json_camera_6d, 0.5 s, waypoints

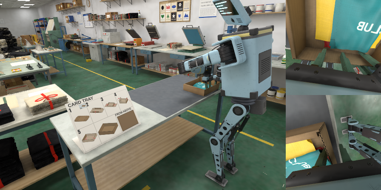R 741 -68 1723, -10 95 28, 65 27 -71, 37. L 627 -73 1652, 22 90 39, 74 -41 53, 46. Base. Camera 1474, -5 -92 -40
{"right": {"position": [0.741, -0.068, 1.723], "rotation": [0.754, -0.115, 0.647, 0.650, 0.274, -0.709], "gripper": 0.037}, "left": {"position": [0.627, -0.073, 1.652], "rotation": [-0.635, -0.173, 0.753, 0.742, -0.410, 0.531], "gripper": 0.046}, "base": [0.000, 0.000, 0.000]}

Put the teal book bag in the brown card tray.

{"right": {"position": [0.741, -0.068, 1.723], "rotation": [0.756, -0.122, 0.643, 0.649, 0.273, -0.710], "gripper": 0.037}, "left": {"position": [0.608, -0.098, 1.645], "rotation": [-0.631, -0.143, 0.762, 0.739, -0.408, 0.536], "gripper": 0.046}, "base": [0.000, 0.001, 0.000]}
